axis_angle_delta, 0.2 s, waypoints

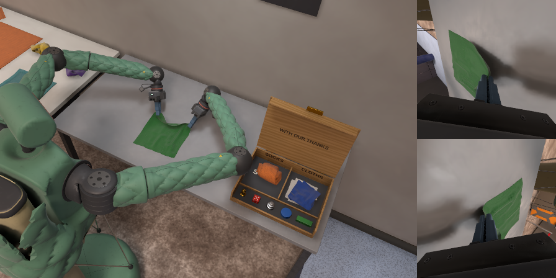R 755 -262 845, -54 32 -78, -82 1 57, 2. L 754 -66 846, -54 -32 -78, 82 -1 -57, 2. Base. Camera -353 -814 2258, 58 23 -78, 42 -91 4

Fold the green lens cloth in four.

right position: 1.6 0.0 -1.1; rotation: -0.58 0.66 0.47 2.4; gripper: 0.0
left position: 1.6 -0.1 -1.1; rotation: 0.53 0.81 -0.25 2.7; gripper: 0.0
